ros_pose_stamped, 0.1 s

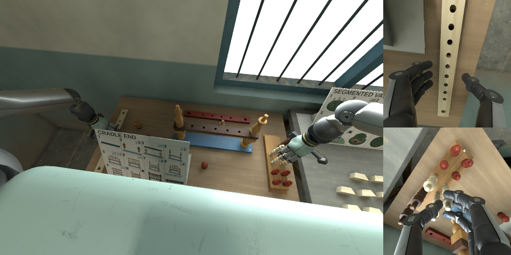R 407 -393 887, -5 5 -100, -71 71 7, 18, tips 0 -17 145, 23 2 142, 0 18 146, -23 2 142. L 443 535 787, 0 -4 -100, -1 100 -4, 58, tips 0 39 145, 23 -37 146, 0 -37 147, -23 -36 147. Base. Head 8 60. Camera 121 9 1542, 49 7 -87, 14 -99 0
right_pose: {position: {x: 0.4074, y: -0.3934, z: 0.8867}, orientation: {x: 0.382, y: -0.923, z: -0.032, w: 0.012}}
right_gripper: {position: 0.0177}
right_thumb: {thumb_x: 0.0000, thumb_y: -0.0172, thumb_z: 0.1451}
right_index: {index_x: 0.0230, index_y: 0.0024, index_z: 0.1424}
right_middle: {middle_x: 0.0000, middle_y: 0.0183, middle_z: 0.1462}
right_ring: {ring_x: -0.0230, ring_y: 0.0025, ring_z: 0.1425}
left_pose: {position: {x: 0.4427, y: 0.5347, z: 0.7872}, orientation: {x: -0.005, y: 1.000, z: -0.020, w: 0.001}}
left_gripper: {position: 0.0584}
left_thumb: {thumb_x: 0.0000, thumb_y: 0.0392, thumb_z: 0.1450}
left_index: {index_x: 0.0230, index_y: -0.0369, index_z: 0.1464}
left_middle: {middle_x: 0.0000, middle_y: -0.0370, middle_z: 0.1469}
left_ring: {ring_x: -0.0230, ring_y: -0.0364, ring_z: 0.1467}
base: {forward: 0.0000, left: 0.0000, turn_left: 0.000}
head: {pan: 0.136, tilt: 1.048}

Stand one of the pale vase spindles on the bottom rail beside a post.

right_pose: {position: {x: 0.4102, y: -0.3771, z: 0.9212}, orientation: {x: 0.391, y: -0.920, z: -0.032, w: 0.013}}
right_gripper: {position: 0.0029}
right_thumb: {thumb_x: 0.0000, thumb_y: -0.0127, thumb_z: 0.1435}
right_index: {index_x: 0.0230, index_y: 0.0024, index_z: 0.1421}
right_middle: {middle_x: 0.0000, middle_y: 0.0128, middle_z: 0.1446}
right_ring: {ring_x: -0.0230, ring_y: 0.0016, ring_z: 0.1424}
left_pose: {position: {x: 0.4424, y: 0.5348, z: 0.7873}, orientation: {x: -0.005, y: 1.000, z: -0.020, w: 0.001}}
left_thumb: {thumb_x: 0.0000, thumb_y: 0.0393, thumb_z: 0.1450}
left_index: {index_x: 0.0230, index_y: -0.0370, index_z: 0.1464}
left_middle: {middle_x: 0.0000, middle_y: -0.0373, middle_z: 0.1470}
left_ring: {ring_x: -0.0230, ring_y: -0.0372, ring_z: 0.1464}
base: {forward: 0.0001, left: 0.0000, turn_left: 0.000}
